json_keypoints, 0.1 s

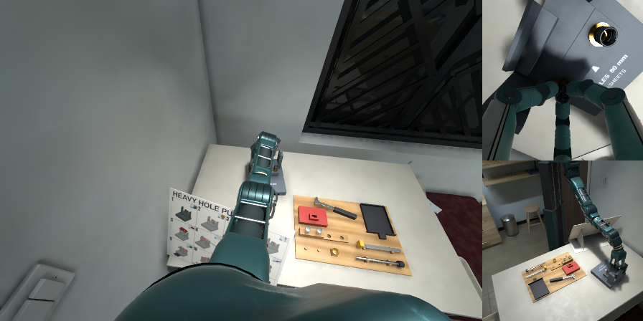R 570 -366 94, 0 1 -100, -92 40 0, 13, tips 0 -15 152, 13 7 152, -13 8 152. Base. Head -26 50. Camera 99 -34 816, 57 -29 -77, -44 -90 0
{"arm": {"points": [570.2, -366.4, 214.4, 585.5, -372.4, 94.4, 555.2, -359.1, 94.4], "thumb": [0.0, -15.0, 151.6], "index": [12.6, 7.3, 151.9], "middle": [-13.0, 7.5, 151.6]}, "base": [0.0, 0.0, 0.000], "head": [-0.461, 0.874]}

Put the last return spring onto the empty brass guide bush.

{"arm": {"points": [570.6, -365.8, 212.9, 580.2, -369.3, 92.9, 561.8, -361.3, 92.9], "thumb": [0.0, -8.2, 148.6], "index": [5.4, 0.1, 147.3], "middle": [-5.9, 0.4, 147.6]}}
